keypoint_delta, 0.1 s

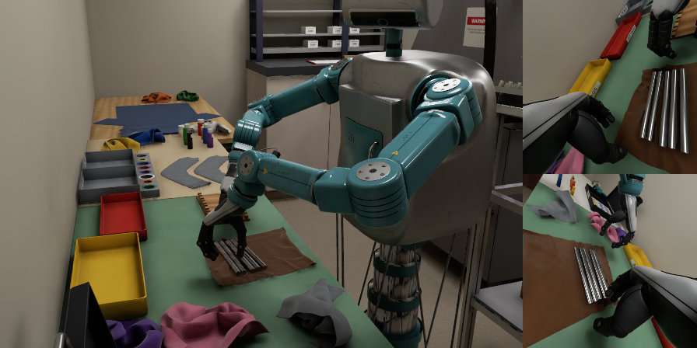R -70 520 1259, 2 100 4, -47 4 -88, 41, tips 15 19 124, 21 75 125, 4 75 125. L -78 516 1037, 14 99 -3, 97 -14 -22, 44, tips 15 -18 124, 21 -76 125, 4 -76 125. Base. Camera 589, 0 31 95, 100 0 0

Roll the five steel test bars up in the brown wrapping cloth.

R471498485513499502491502505t500500500i500500500m500500500 L499503492513496515502502495t500501500i500500500m500499500 B500500500
